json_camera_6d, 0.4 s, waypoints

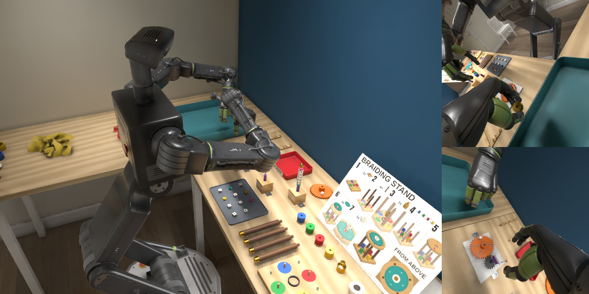R 94 -79 1509, 1 83 56, 62 -45 65, 56, tips 15 11 125, 24 82 125, 6 83 125, -10 40 66, -22 39 59. L 15 -142 1717, 0 83 55, 12 -55 83, 17, tips 15 -29 124, 24 -60 125, 6 -61 125, -10 -43 56, -22 -41 51. Base. Camera 983, -1 -82 -57
{"right": {"position": [0.094, -0.079, 1.509], "rotation": [-0.786, -0.339, 0.516, 0.617, -0.450, 0.645], "gripper": 0.056, "thumb": [0.015, 0.011, 0.125], "index": [0.024, 0.082, 0.125], "middle": [0.006, 0.083, 0.125], "ring": [-0.010, 0.040, 0.066], "little": [-0.022, 0.039, 0.059]}, "left": {"position": [0.015, -0.142, 1.717], "rotation": [-0.993, -0.066, 0.100, 0.120, -0.550, 0.826], "gripper": 0.017, "thumb": [0.015, -0.029, 0.124], "index": [0.024, -0.060, 0.125], "middle": [0.006, -0.061, 0.125], "ring": [-0.010, -0.043, 0.056], "little": [-0.022, -0.041, 0.051]}, "base": [0.000, 0.000, 0.000]}

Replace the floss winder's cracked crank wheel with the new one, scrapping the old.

{"right": {"position": [0.081, -0.056, 1.599], "rotation": [-0.786, -0.343, 0.514, 0.618, -0.456, 0.641], "gripper": 0.057, "thumb": [0.015, 0.011, 0.125], "index": [0.024, 0.083, 0.126], "middle": [0.006, 0.083, 0.125], "ring": [-0.010, 0.040, 0.067], "little": [-0.021, 0.039, 0.059]}, "left": {"position": [0.009, -0.153, 1.731], "rotation": [-0.993, -0.072, 0.098, 0.121, -0.555, 0.823], "gripper": 0.002, "thumb": [0.015, -0.040, 0.121], "index": [0.023, -0.053, 0.122], "middle": [0.006, -0.056, 0.123], "ring": [-0.011, -0.043, 0.055], "little": [-0.021, -0.041, 0.051]}, "base": [0.000, 0.000, 0.000]}
